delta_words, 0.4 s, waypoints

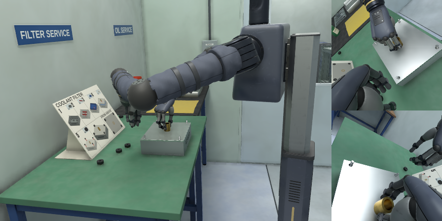R -24 447 1255, -1 100 -2, -68 -2 -74, 23, tips 15 25 124, 24 64 126, 5 63 125, -10 43 56, -22 42 51. L -159 383 1129, -5 97 -23, -27 -23 -93, 26, tips 15 -26 124, 21 -67 125, 4 -68 125, -12 -68 122, -27 -70 109. Base. Camera 1396, -2 28 96, 100 6 0

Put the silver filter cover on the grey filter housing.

R right 1 near 1 close 12t500499500i500501500m500501500r500500500l501499501 L right 1t500501500i500500500r499500500l500500500 B500500500
